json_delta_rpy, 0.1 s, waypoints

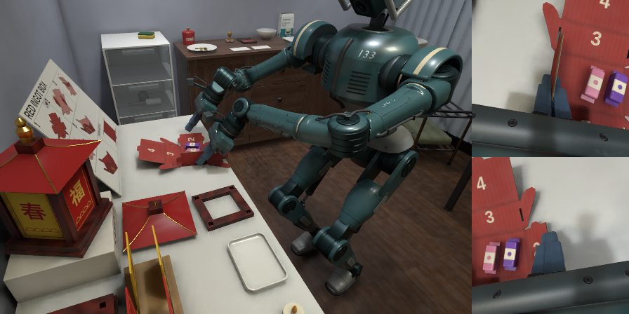R 537 -263 45, 59 -18 -79, -31 -95 -2, 0. L 574 -98 18, 62 -21 -75, -34 -94 -1, 1. Base. Camera 878 604 534, -44 -71 -55, -86 51 2

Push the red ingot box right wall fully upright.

{"right": {"position": {"x": -4.3, "y": -12.8, "z": -17.4}, "rotation": {"roll": 0.2, "pitch": 0.0, "yaw": -0.3}}, "left": {"position": {"x": -0.8, "y": -2.2, "z": -4.0}, "rotation": {"roll": -0.7, "pitch": 0.7, "yaw": 0.0}, "grip": 0.00}, "base": {"forward": 0.0, "left": -0.3, "turn_left": 0.0}}
